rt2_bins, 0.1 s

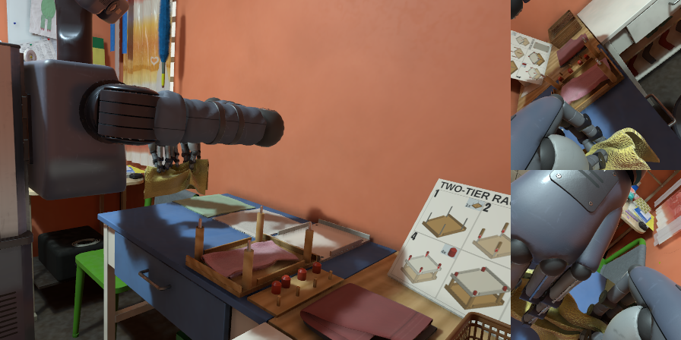R 461 149 210, 0 0 -100, 1 100 0, 1, tips 15 31 123, 21 49 125, 4 46 125, -13 47 122, -27 49 109. L 351 155 209, 0 -3 -100, 1 100 -3, 2, tips 16 -43 122, 21 -60 127, 4 -59 125, -13 -52 122, -28 -87 110. Base. Camera -247 -877 432, 70 69 -18, 71 -70 7

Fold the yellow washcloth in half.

0 128 118 124 127 127 128 255 128 128 128 128 128 128 128 128 128 128 128 128 128 128 128 128 117 124 126 128 128 255 128 128 128 128 128 128 128 128 128 128 128 128 128 128 128 128 128 128
